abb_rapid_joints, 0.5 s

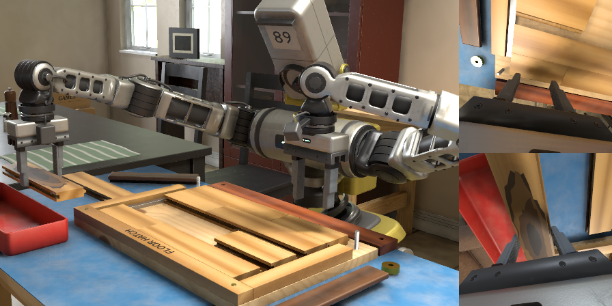R joints 110 19 -103 29 -75 104 -76, 599 -272 942, 0 0 -100, -100 7 0, 62. L joints 130 57 -98 117 -59 102 -122, 336 224 956, 0 0 -100, -7 -100 0, 60. Torso joints 227. Base. Camera 1184 851 1287, -69 -68 -23, -70 71 1
T_ROB_R: MoveAbsJ [110.5,18.9,-103.3,29.2,-74.9,103.5,-76.3], vmax, fine, tool0;
T_ROB_R: g_MoveTo 61.5;
T_ROB_L: MoveAbsJ [129.8,57.2,-98.3,117.1,-59.4,102.4,-122.2], vmax, fine, tool0;
T_ROB_L: g_MoveTo 60.0;
Set_torso [226.9];
Set_base [0.0,0.0,0.0];

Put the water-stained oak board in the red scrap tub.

T_ROB_R: MoveAbsJ [110.9,19.6,-103.3,30.5,-74.8,103.5,-75.6], vmax, fine, tool0;
T_ROB_R: g_MoveTo 51.5;
T_ROB_L: MoveAbsJ [130.0,57.3,-98.2,117.3,-59.2,102.4,-122.0], vmax, fine, tool0;
Set_base [85.7,0.2,0.6];
